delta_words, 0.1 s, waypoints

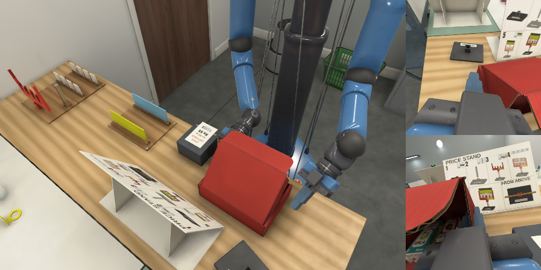R -4 783 563, -60 6 -79, -80 0 61, 7. L 214 749 370, -64 61 -47, -55 6 83, 0. Base. Camera 905, -5 76 65, 100 7 0

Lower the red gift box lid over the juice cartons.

R down 2 tipaway 1 open 1 L left 14 up 5 tipaway 2 cw 4 tipright 4 B500500500
